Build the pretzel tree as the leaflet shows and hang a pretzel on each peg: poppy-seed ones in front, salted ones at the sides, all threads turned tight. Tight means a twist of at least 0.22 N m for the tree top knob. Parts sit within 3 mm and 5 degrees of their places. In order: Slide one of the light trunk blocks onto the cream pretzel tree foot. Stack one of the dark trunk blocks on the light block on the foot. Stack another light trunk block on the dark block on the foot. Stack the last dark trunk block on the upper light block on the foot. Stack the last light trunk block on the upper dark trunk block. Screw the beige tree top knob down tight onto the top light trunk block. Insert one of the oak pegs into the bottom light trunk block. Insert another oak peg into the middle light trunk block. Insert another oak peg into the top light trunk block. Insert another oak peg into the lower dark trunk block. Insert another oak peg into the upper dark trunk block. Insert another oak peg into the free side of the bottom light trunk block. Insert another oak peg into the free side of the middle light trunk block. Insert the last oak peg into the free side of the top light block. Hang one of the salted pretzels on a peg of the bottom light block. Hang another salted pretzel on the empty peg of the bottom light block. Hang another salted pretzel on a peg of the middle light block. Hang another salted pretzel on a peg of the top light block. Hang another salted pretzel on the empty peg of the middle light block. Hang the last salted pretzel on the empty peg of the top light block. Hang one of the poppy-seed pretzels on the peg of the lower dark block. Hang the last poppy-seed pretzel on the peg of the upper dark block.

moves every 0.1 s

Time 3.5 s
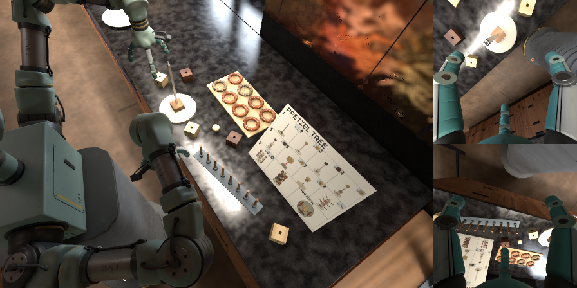C561 R465675323500600500467500594142t500418647i571541647m429541647e487631258 L436665435500600500533500406142t500582647i571459647m429459647e366597426

R499499498 L499498498t500499500i499500500m501500500
L497500503501502499500t500491500i492505500m508505500
L493503510503505498500t500488500i490506500m510506500
L488510519506508497500t500489500i490506500m510506500
L484518524509511497500t500492500i491505500m509505500
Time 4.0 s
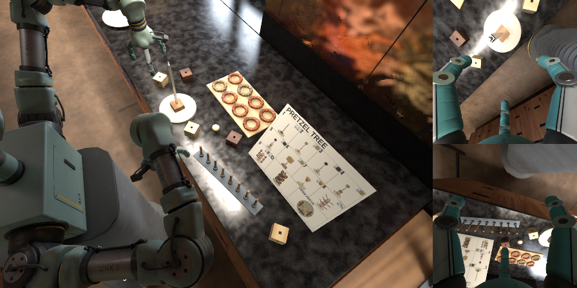C561 R465675323500600500467500594142t500418647i571541647m429541647e487631258 L434668440503600504527504404122t500569647i560466647m440466647e363599427

L481528529512515496500t500494500i490506500m510505500
L478538532514518496500t500495500i490505500m510505500
L477547533515520496500t500495500i491505500m509505500
L477553532517520497500t500493500i496502500m503502500
L480557530517520498500t500492500i497502500m503502500e480535517
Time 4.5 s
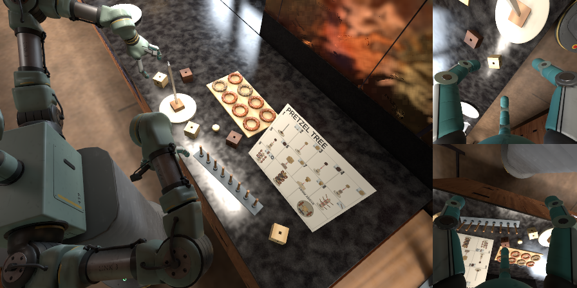C561 R465675323500600500467500594142t500418647i571541647m429541647e487631258 L424688456512596525499525403097t500559647i548472647m452472647e350610434

L483558528518520499500t500499500i499501500m501501500e485537516
L488557527518519500500t500495500i486508499m514508499e492537516
L491556527518518500500t500499500i499501500m501501500
L494551525516516501500i500500499m500501500
L495546522514513501500t500498500i505497500m495497500
